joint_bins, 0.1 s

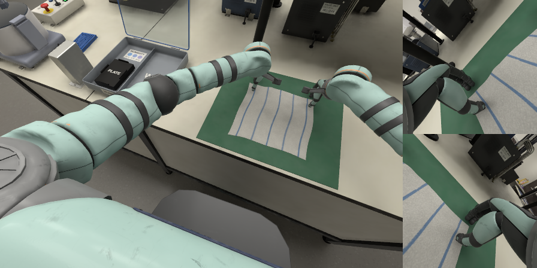R joints 56 41 -52 79 55 -75 75, 622 -201 876, 2 -1 -100, 100 -8 2, 32, tips 13 16 104, 18 61 105, 4 61 105. L joints 67 12 -51 53 48 -73 68, 641 7 875, 1 0 -100, -100 9 -1, 36, tips 14 -12 104, 18 -61 105, 4 -61 105. Torso joints 279. Base. Camera 102 23 1389, 44 19 -88, 33 -94 -3

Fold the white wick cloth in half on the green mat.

127 129 128 130 128 127 129 90 128 128 128 128 127 128 128 127 128 127 129 128 130 128 127 129 98 128 128 128 128 129 128 128 129 128 128 128 128 128
